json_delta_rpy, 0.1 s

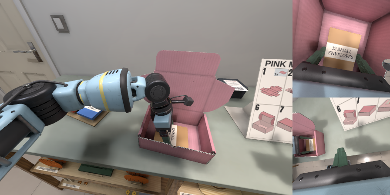R 394 -358 180, 44 20 -87, -2 -97 -23, 0. L 489 -50 21, -4 -31 -95, -99 13 0, 94. Base. Camera 231 11 380, 79 10 -60, 12 -99 0

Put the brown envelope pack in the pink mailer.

{"left": {"grip": 0.96}}
